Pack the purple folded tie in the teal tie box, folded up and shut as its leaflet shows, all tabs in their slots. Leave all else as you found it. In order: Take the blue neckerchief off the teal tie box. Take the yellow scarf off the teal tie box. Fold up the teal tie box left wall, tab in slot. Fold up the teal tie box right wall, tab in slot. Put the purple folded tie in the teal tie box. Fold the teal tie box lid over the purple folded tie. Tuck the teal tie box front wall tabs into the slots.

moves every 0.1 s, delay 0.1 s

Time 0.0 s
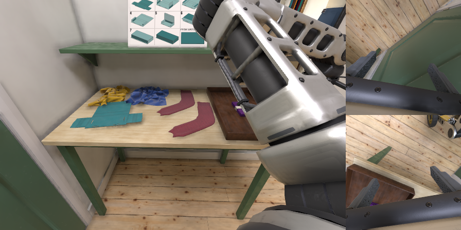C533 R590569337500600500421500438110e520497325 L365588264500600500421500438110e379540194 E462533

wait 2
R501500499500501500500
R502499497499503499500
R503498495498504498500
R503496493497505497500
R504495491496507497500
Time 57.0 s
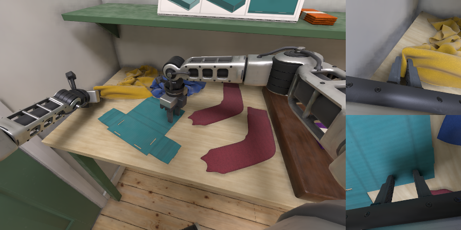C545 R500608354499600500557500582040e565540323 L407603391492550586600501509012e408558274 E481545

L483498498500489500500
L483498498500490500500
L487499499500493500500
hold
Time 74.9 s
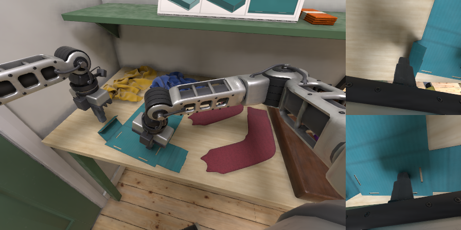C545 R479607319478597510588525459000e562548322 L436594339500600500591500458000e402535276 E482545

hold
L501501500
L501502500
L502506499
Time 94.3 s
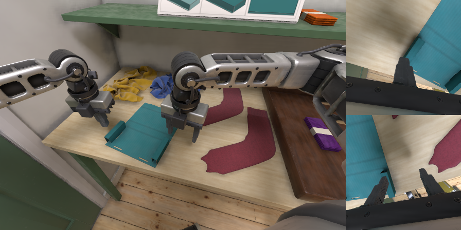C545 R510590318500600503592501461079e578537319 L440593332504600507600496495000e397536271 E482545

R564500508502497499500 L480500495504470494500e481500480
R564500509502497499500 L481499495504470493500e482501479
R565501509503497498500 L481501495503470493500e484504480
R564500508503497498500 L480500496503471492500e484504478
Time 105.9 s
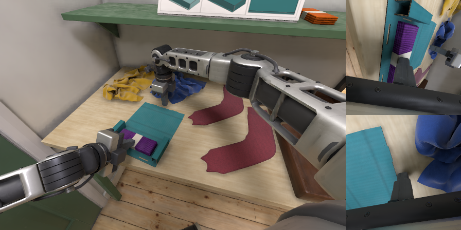C545 R490607373500600500542500591000e541542323 L465601320534561572526420555000e385563244 E481545

R498504497
R497501495
R498500496
R499499498
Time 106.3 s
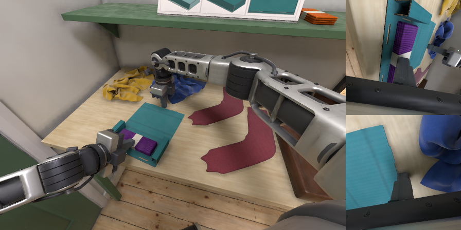C545 R490608372500600500542500591000e542543323 L465601320534560572526420554000e384563244 E481545

R499495498
R499489498
R499482497
R498476495
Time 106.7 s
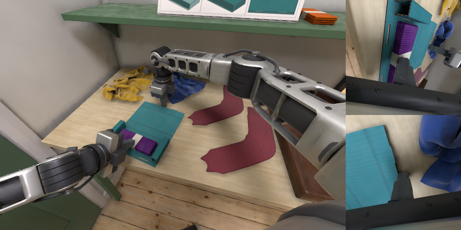C545 R490605372500600501542499591000e543540323 L465601320534560572526420554000e384563244 E481545

R497472493
R495470490
R493469486
R491471482
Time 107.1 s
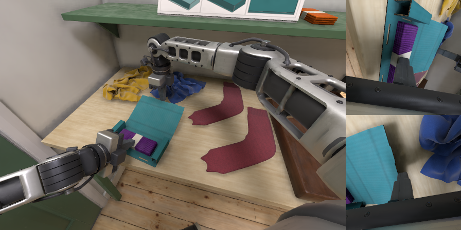C545 R489594369500600501542499591000e545536324 L465601320534560572526420554000e384563244 E482545

R489477477
R486483471
R483488464
R481493459
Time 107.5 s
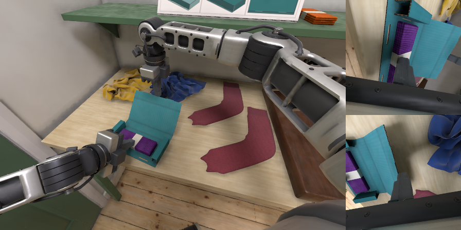C545 R484583360500600501542499591000e547531324 L465601320534560572526420554000e384563244 E482545

R480497457
R479504457
R482521462
R487536472
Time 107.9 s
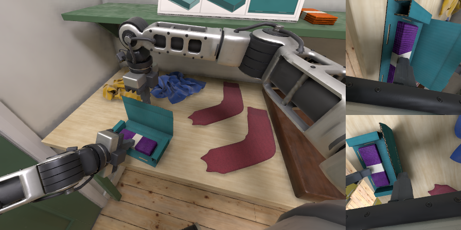C545 R475582340500600501542499591000e545532324 L465601320534560572526420554000e384563244 E481545

R495541489
R502538506
R507533517
R509529521
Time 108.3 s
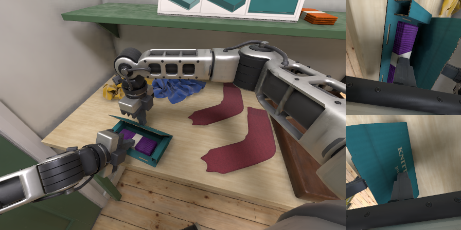C545 R473597336500600500542500591000e544538324 L465601320534560572526420554000e384563244 E482545

R509522519
R508516515
R505511510
R501507504
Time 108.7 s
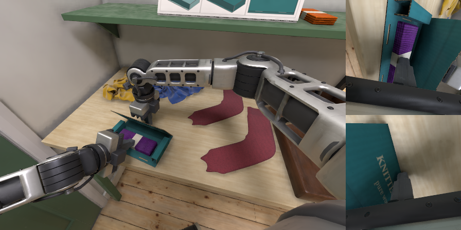C545 R477607344500600500542500591000e546543323 L465601320534560572526420554000e384563244 E482545

R498502498
R497500495
R498498496
R498496497
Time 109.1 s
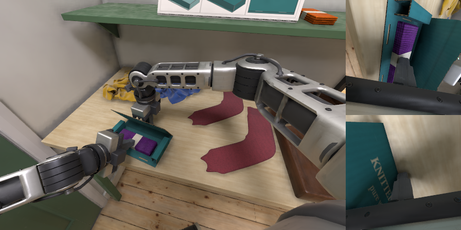C545 R477608344500600500542500591000e545543323 L465601320534560572526420554000e384563244 E482545

R498493497
R497492496
R496491494
R495489492
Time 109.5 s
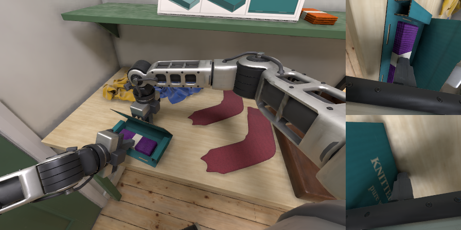C545 R477606344500600501543499590000e545542323 L465601320534560572526420554000e384562244 E482545

R493489488
R492490484
R490492482
R490496481
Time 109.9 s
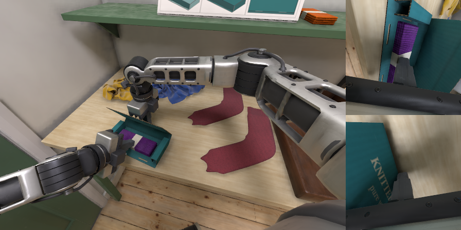C545 R475601341501600502543498590000e545540324 L465601320534561572526420555000e384562244 E482545

R492500486
R495502492
R498500497
R499497499
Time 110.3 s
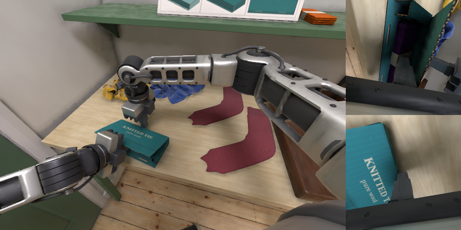C545 R473600337500600501542499591000e544540324 L465601320534561572526420555000e384563244 E482545

R498495498
R497493496498500501500 L500507501
R496493493493500504500
R495494492489500506500
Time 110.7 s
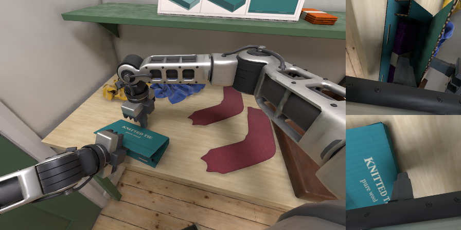C545 R473599336500600500542500591000e544539324 L465601320534561572526420555000e384562244 E481545

R496497493491499504500
R497498496496499502500
hold
hold
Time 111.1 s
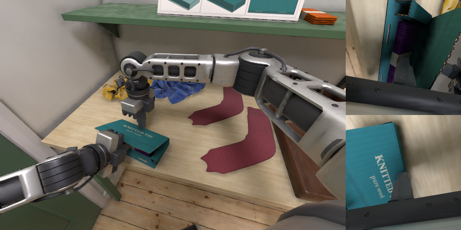C545 R472598334495599490542512590000e545541324 L465601320534560572526420555000e384563244 E481545

hold
hold
hold
R500501501
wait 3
R501501499500501500500 L500500498498501500500
R502501497500502500500 L499493494496502501500
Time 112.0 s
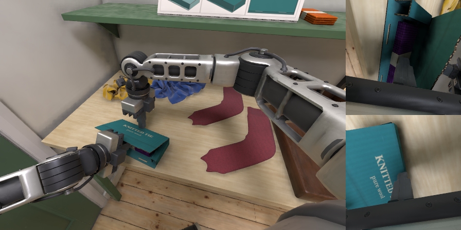C545 R472598334495599489542512590000e545541324 L465601320534560572526420555000e384563244 E482545

L493489483489501505500
R500499499500501500500 L486490472480500510500
R500500500 L483494464474500513500
R500501500 L483494463474501513500e497470513
